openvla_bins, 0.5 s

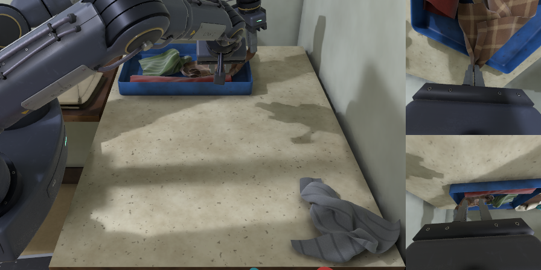R 42 -170 1052, 1 24 97, -100 3 0, 26. L 150 -264 1263, 15 77 62, -38 -53 75, 3. Base. Camera 611, 0 -81 -59

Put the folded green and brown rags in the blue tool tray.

128 128 128 128 128 128 60 127 133 132 128 129 127 7 128 128 128
